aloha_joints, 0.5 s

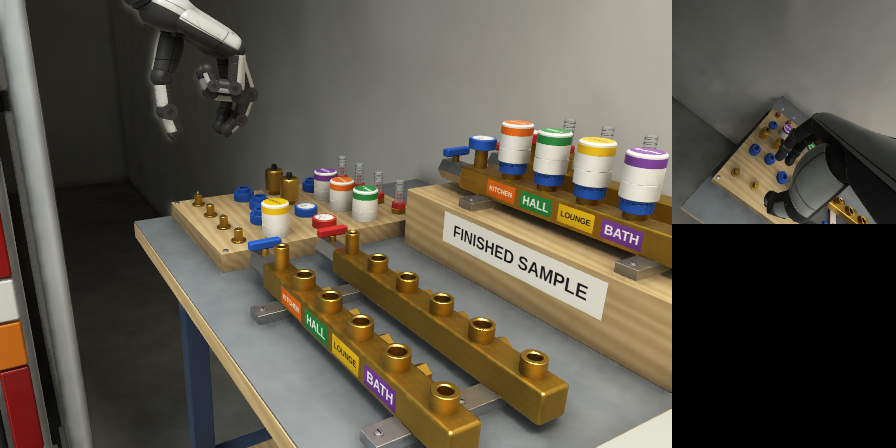R joints -17 -5 107 -35 54 21, 591 128 1036, -2 0 -100, 99 -14 -2, 54, tips 22 22 177, 33 95 178, 9 99 178, -14 57 94, -30 56 85. Torso joints 403. Base. Camera 153 -672 1202, 62 70 -34, 75 -66 2
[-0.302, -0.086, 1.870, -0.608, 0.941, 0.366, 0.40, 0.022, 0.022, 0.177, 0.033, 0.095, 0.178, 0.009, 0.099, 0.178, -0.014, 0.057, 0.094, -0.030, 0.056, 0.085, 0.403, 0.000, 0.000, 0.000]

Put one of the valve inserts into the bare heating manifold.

[-0.321, -0.033, 2.021, -0.712, 0.746, 0.659, 0.20, 0.022, 0.039, 0.177, 0.033, 0.088, 0.178, 0.009, 0.089, 0.178, -0.014, 0.057, 0.094, -0.030, 0.055, 0.085, 0.403, 0.000, 0.000, -0.001]
